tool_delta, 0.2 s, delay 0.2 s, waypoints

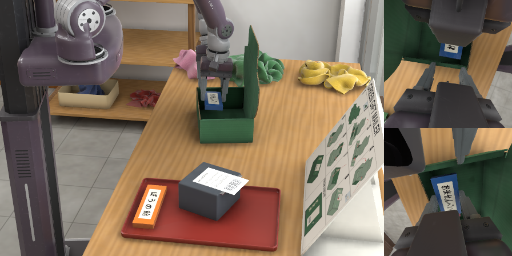R 65 815 1815, -8 100 -1, 100 8 3, 54. L 61 811 1905, 2 90 -43, -100 0 -3, 60. Base. Camera 896, 0 45 89, 100 0 0

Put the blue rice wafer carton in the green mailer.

R500505554502500500506 L498500506500498499500 B500500500
